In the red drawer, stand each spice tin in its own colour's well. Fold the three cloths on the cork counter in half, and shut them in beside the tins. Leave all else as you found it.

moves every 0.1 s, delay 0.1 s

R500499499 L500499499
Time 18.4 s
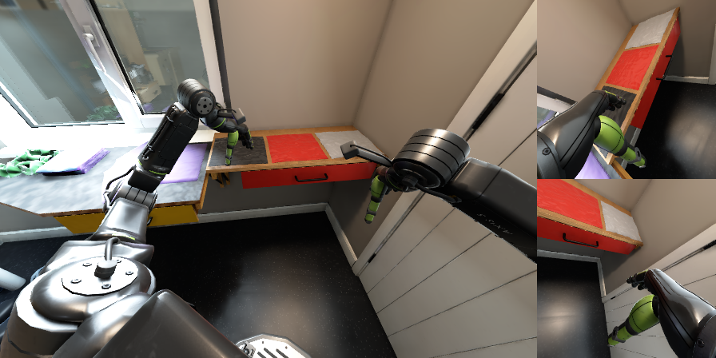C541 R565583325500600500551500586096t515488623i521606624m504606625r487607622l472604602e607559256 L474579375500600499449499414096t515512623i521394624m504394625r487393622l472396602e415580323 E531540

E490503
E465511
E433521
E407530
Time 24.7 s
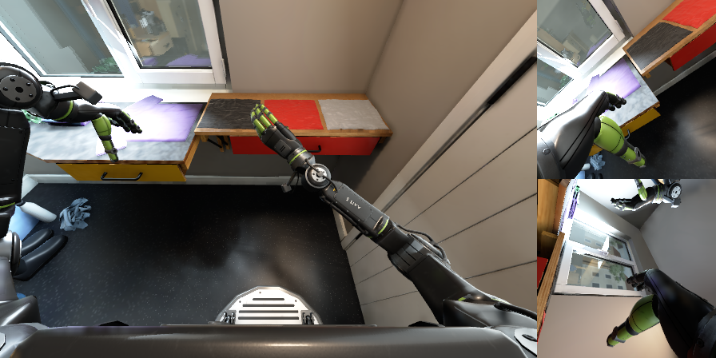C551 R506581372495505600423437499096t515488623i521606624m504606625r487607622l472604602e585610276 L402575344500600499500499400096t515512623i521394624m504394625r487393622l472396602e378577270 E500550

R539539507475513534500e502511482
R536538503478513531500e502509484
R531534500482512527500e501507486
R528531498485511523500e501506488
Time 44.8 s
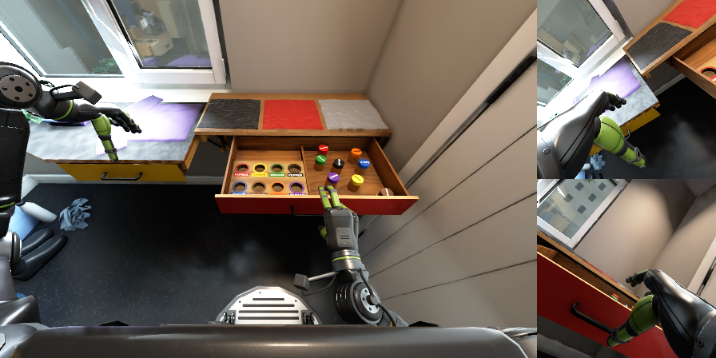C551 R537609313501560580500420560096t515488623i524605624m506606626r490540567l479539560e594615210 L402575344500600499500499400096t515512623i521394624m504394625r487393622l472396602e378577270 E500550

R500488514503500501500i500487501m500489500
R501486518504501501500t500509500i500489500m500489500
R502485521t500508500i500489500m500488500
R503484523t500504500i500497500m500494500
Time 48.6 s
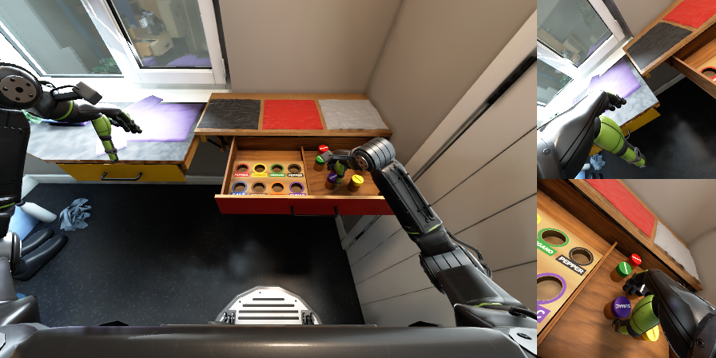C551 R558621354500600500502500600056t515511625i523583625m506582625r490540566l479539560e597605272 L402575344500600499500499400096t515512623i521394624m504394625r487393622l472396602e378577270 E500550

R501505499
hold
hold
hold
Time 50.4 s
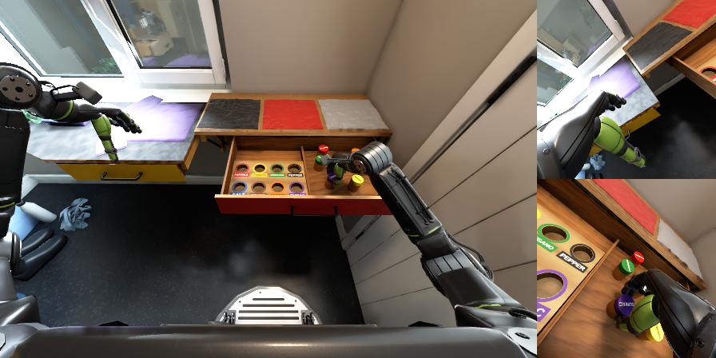C551 R558622353500600500502500600039t515519625i523573625m506573625r490540566l479539560e598605271 L402575344500600499500499400096t515512623i521394624m504394625r487393622l472396602e378577270 E500550

Rt500505500i500495500m500495500
Rt499500500i500495500m500501500
Rt500503499i500499500m500499500
Rt500511498i500497499m500496499r500501498l500500498
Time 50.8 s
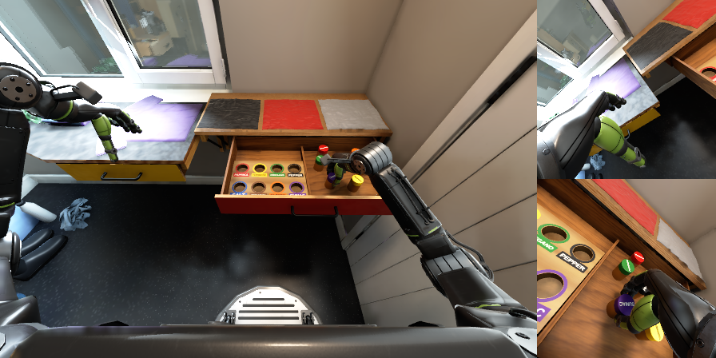C551 R558622353500600500502500600036t515519625i524569626m506571625r490540566l479539560e598605271 L402575344500600499500499400096t515512623i521394624m504394625r487393622l472396602e378577270 E500550

Rt502518496i499494498m500492498r500500497
Rt502518496i499492498m500492497l501500497
Rt502518496i499491498m500491497r500500497
Rr500500497l501501498
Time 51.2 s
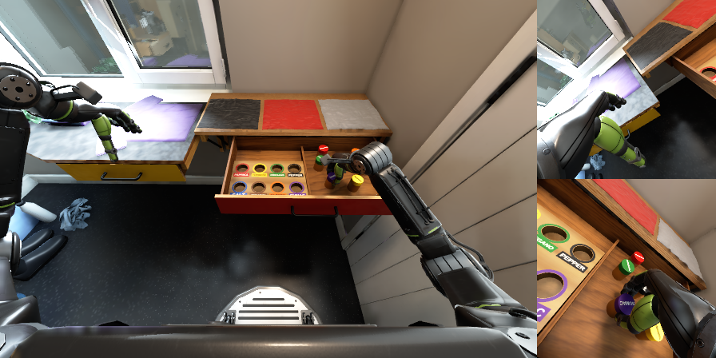C551 R558622353500600500502500600033t516522624i524570625m506570625r490540563l479539557e598605271 L402575344500600499500499400096t515512623i521394624m504394625r487393622l472396602e378577270 E500550

Rr500500497l500500498
Rr500500497l500500498
R501498499
R501492499r500500497l500501498
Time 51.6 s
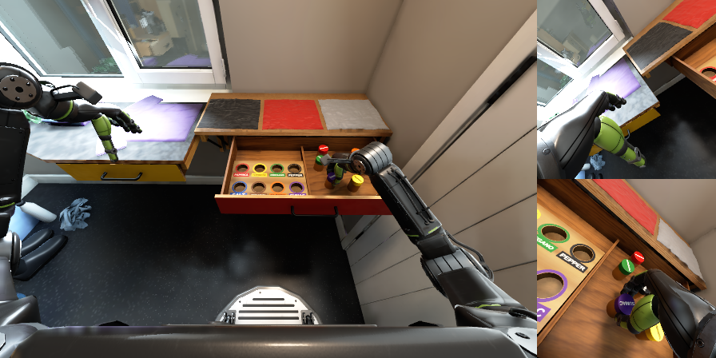C551 R558622353500600500502500600033t516522624i524569625m506570625r491540560l479540554e598605271 L402575344500600499500499400096t515512623i521394624m504394625r487393622l472396602e378577270 E500550

R500484499
R498477499500499500500
R493475498r499501499l500501498
R482479497500498500500
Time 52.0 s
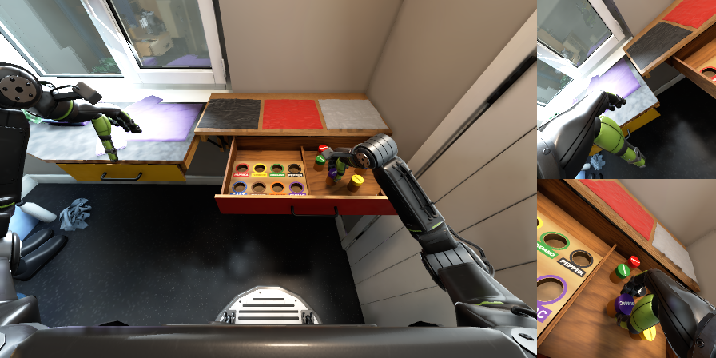C551 R557614353500600500501500600033t516522624i524569625m506570625r490540558l479541552e597602275 L402575344500600499500499400096t515512623i521394624m504394625r487393622l472396602e378577270 E500550

R471486496500498500500
R465492494500498500500r500501499
R464497491500497500500
R464498489500497500500
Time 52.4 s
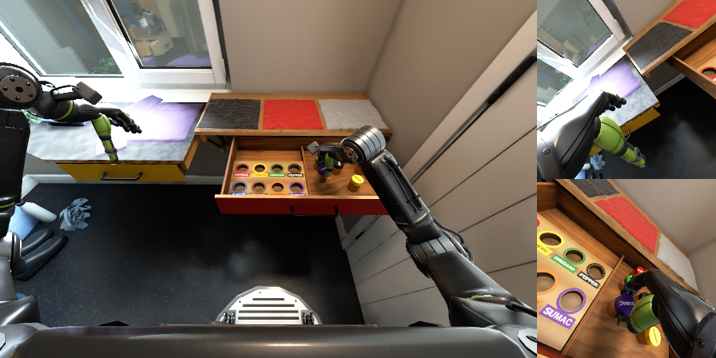C551 R543611351500600500497500600033t516522624i524569625m506570625r490541557l478542551e590603281 L402575344500600499500499400096t515512623i521394624m504394625r487393622l472396602e378577270 E500550

R466499489500498501500r500502499
R469501491500498501500
R473503492500498500500
R479506494500498500500
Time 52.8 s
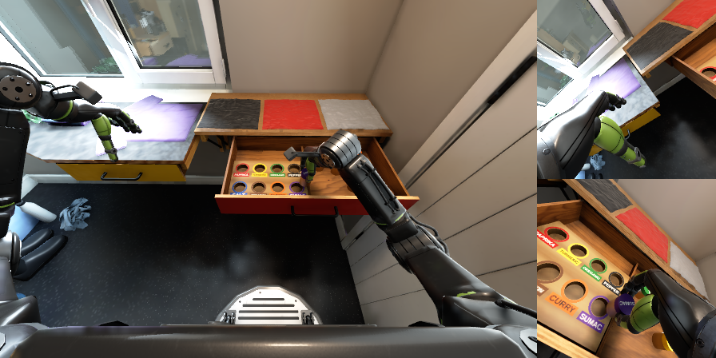C551 R529612347500600500494500600033t516522624i524569625m506570625r490543556l478542551e582605284 L402575344500600499500499400096t515512623i521394624m504394625r487393622l472396602e378577270 E500550

R486508496
R493506498500499501500
hold
R501499499
